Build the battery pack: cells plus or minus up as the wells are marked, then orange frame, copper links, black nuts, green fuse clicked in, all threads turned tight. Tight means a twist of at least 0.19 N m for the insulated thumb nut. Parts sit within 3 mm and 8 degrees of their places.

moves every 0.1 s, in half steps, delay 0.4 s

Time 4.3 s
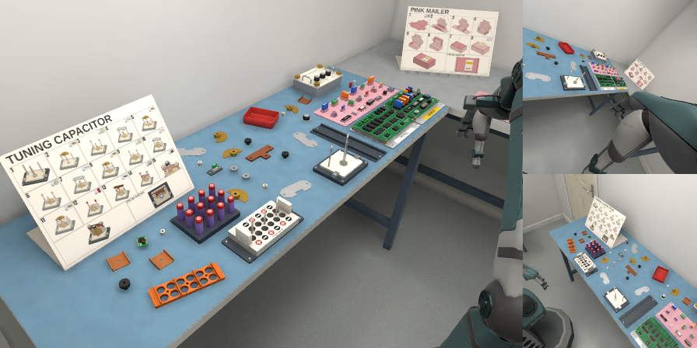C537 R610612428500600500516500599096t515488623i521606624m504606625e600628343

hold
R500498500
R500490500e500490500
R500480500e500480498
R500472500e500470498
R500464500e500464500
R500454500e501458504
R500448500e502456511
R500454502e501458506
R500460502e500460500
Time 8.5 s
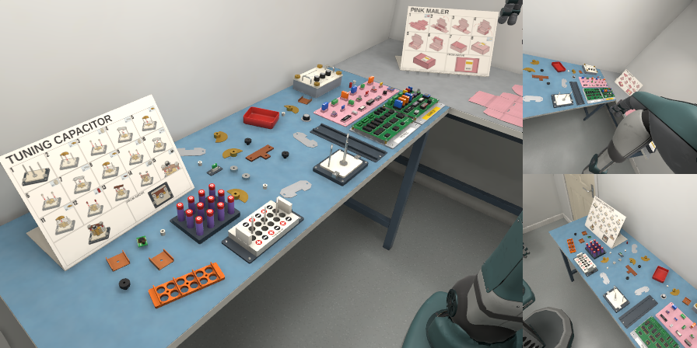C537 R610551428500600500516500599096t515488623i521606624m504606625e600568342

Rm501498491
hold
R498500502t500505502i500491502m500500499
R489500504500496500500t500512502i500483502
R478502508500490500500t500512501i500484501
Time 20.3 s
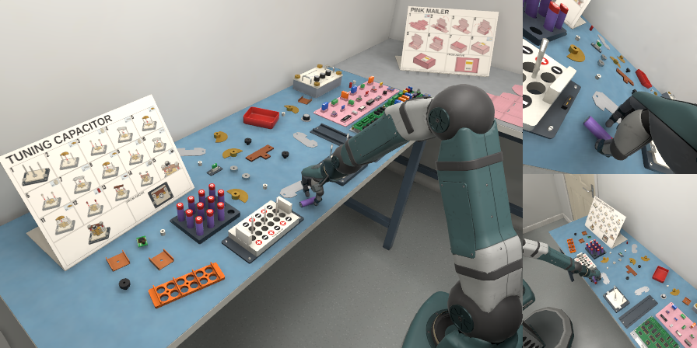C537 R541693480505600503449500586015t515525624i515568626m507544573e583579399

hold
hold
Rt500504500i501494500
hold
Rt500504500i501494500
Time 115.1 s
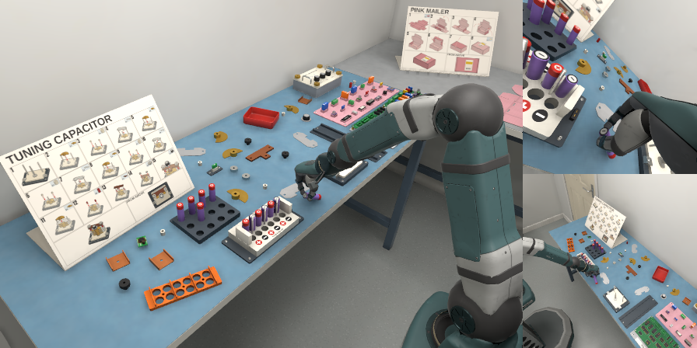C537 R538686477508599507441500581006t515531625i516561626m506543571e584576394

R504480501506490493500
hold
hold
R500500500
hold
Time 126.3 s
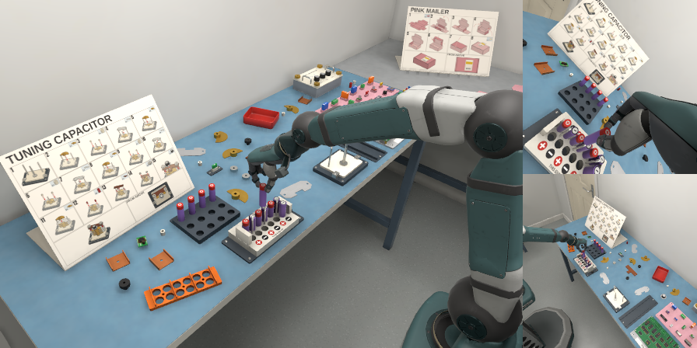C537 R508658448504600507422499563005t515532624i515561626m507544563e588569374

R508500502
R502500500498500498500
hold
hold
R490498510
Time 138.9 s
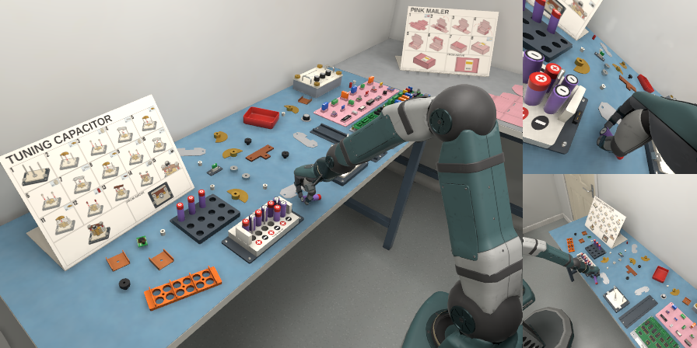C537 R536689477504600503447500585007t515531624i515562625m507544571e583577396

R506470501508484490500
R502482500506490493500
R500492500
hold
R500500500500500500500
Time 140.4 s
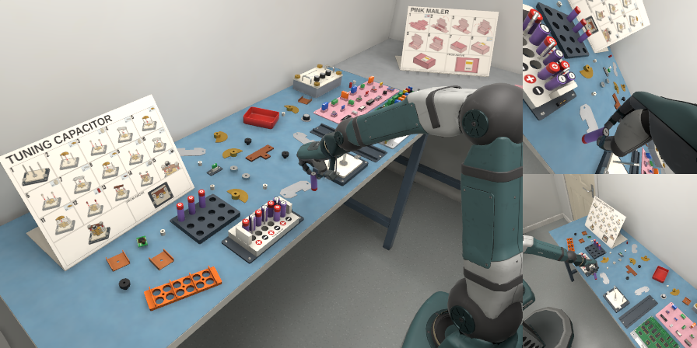C537 R541669479522593530419500559007t515531624i515562625m507544571e590571384

R451488416480514516500
R448494407480512518500
R446496407482512519500
R449498413482510517500
R458500430485508513500
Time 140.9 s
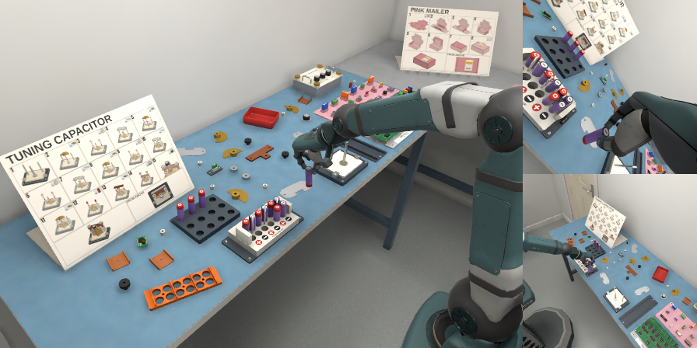C537 R534659468515597518424500565007t515531624i515562625m507544571e593568375

R469502453490506508500
R484502478
R493500492
R498500498500500500500
hold
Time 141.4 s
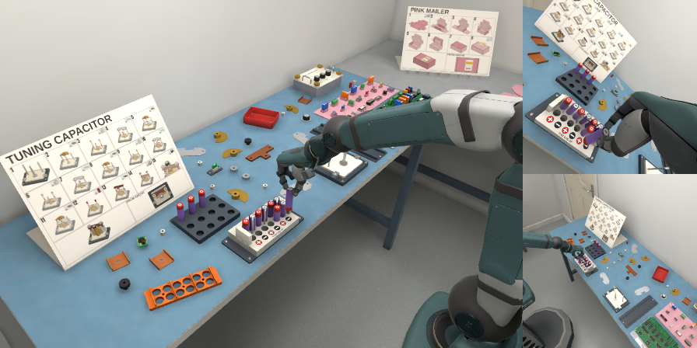C537 R522658445502600502431500572007t515531624i515562625m507544571e596567367

Rt502506499i501495499m500500499
Rt501507498i501493498m500500497
Rt501508498
Ri501493498m500500497
Rm500500497
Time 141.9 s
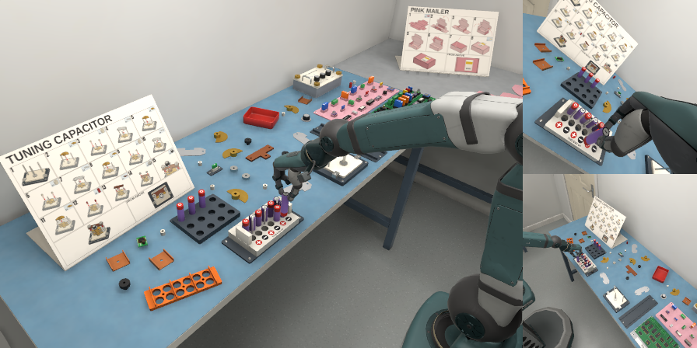C537 R520659442500600500432500573007t515531624i515562625m507544571e596567366

Rm500500497
Rm500500497
R495498505
R484498515m500501498
R474502527
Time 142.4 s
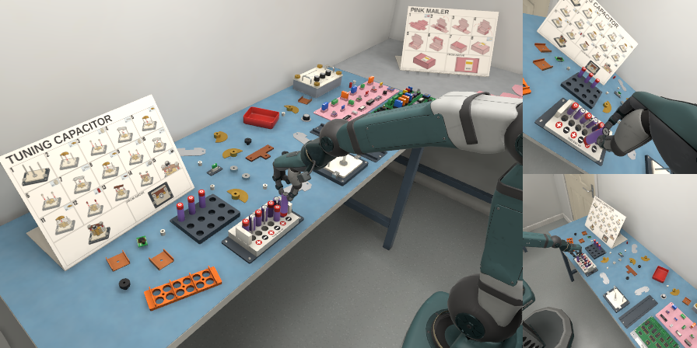C537 R520659442500600500432500573005t516532624i516561625m507544567e596567366

R466508536500498500500
R469528532
R482560519
R494572507
R500564502
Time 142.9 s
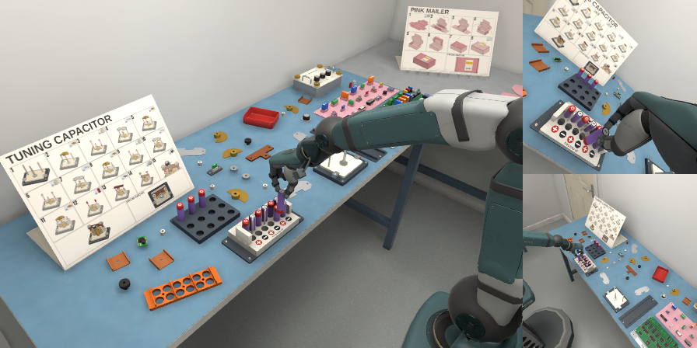C537 R516658446500600500432500573006t516532624i516561625m507545564e593567369

R500546500
R500528498
R500512498
hold
hold
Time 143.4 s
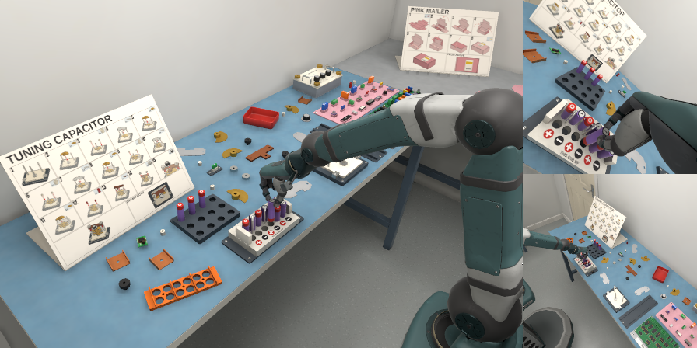C537 R512672450500600500431500573006t516532624i516561625m507545563e585570379

R500500500t500505499i501495499
Rt500502500i500498500
Rt500499500i500501500
Rt500497500i500503500
Rt500496500i500504500
Rt500497500
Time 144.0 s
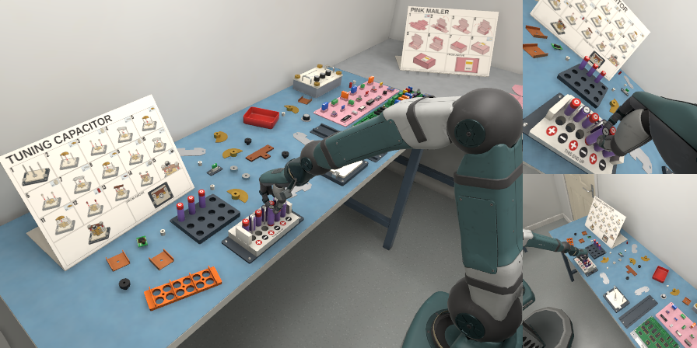C537 R512676450500600500431500573006t516532624i516561625m507545563e583571380

Rm500498503
Rt500499500i500501500m500500506
R500498500m500500506
R498490502t500499500m500500504
R493480503500498500500m499500502
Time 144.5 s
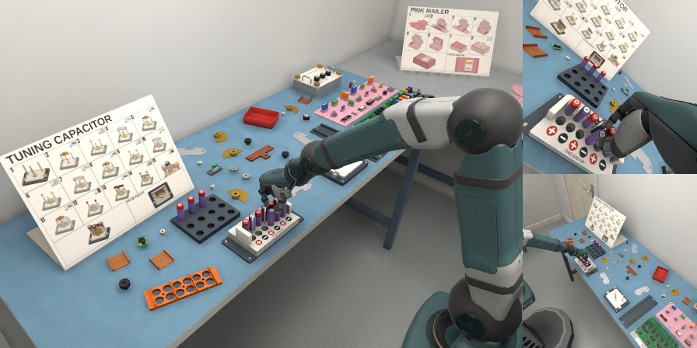C537 R512676450500600500431500573012t515528624i516565626m507545563e583571380

R474474509500496500500m499500502
R449472520500494500500m500500502
R424484529500492500500m500500502
R407494533500490500500m500500502
R398500535500490500500m500500502
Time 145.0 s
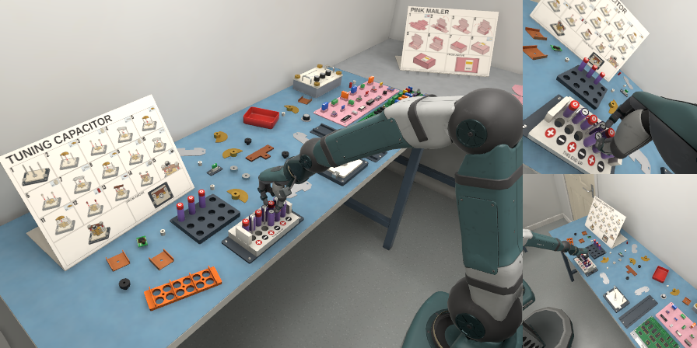C537 R511674450500600500431500572013t515527624i516566626m507544570e584571380

R398500535502492500500
R398500535502492502500m500500502
R398502535502492502500
R410512530
R429526524502496500500
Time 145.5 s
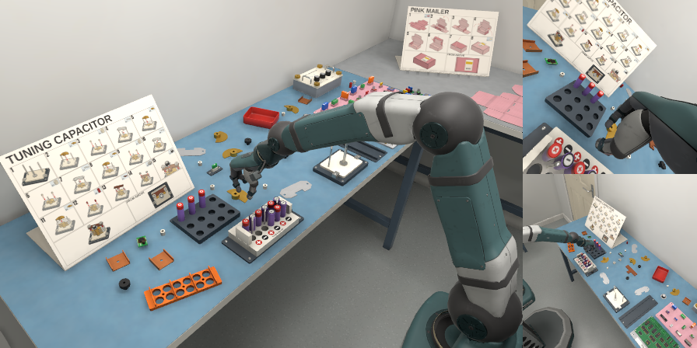C537 R491670458501600500426501567013t515527624i516566626m506544573e572578388

R456536515502496500500
R478544508
R491534502
R498520500
R502508500
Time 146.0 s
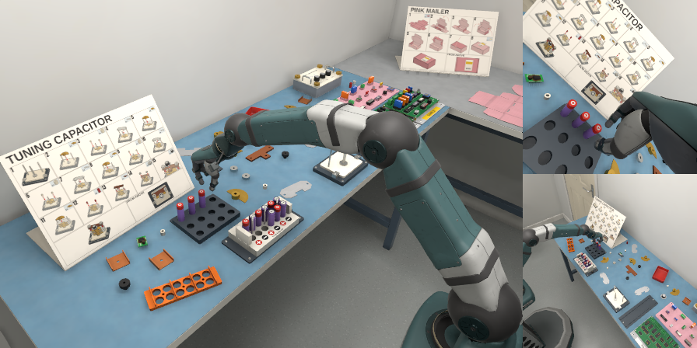C537 R466673467501600501422501562013t515527624i516566626m506544575e555592398

R502504500
hold
hold
Rt500505500i500495500
hold
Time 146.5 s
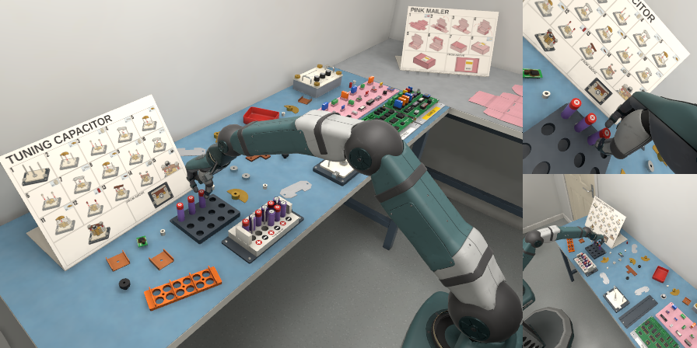C537 R463680468501600501421500562013t515527624i516566626m506544575e552597401

Ri500494500
Rt500504500i500494500
Rt500502499i500497499
Rt500506498i501494497m500500498
R500498500t500508497i501493497m500500497
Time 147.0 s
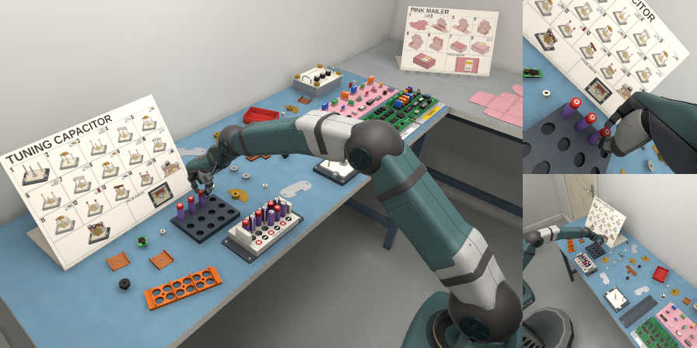C537 R464681468501600501421500562007t515531624i516563626m506544575e552597401

R500486500
R500468500i501493498m500500497
R500442500m500500497
R502422498m500500497
R512420492
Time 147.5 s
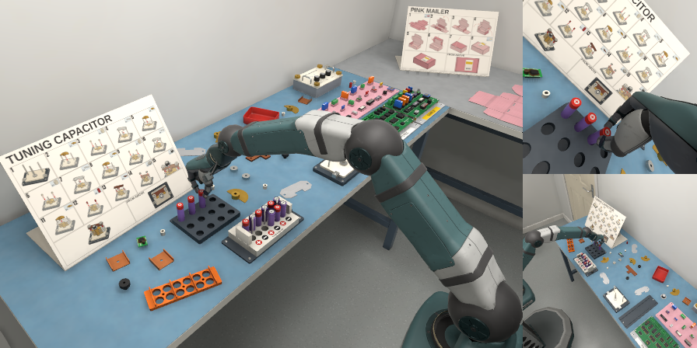C537 R464680468501600501421500562006t515532624i516560625m506544573e552597401

R525428487m500500497
R549452474500502500500
R568474461
R582488452500504500500t501507499m500500497
R587496449
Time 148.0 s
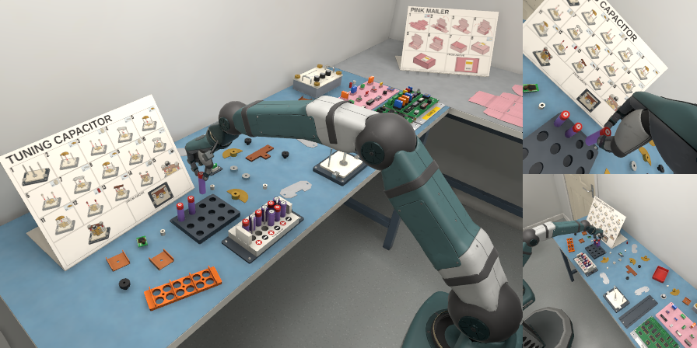C537 R464665468501600501421500562006t515532624i516561625m507544569e556592398

R589500447498504498500
R591500450498504498500m500501498
R591500450498504498500
R591500450498504498500
R586500453498504500500
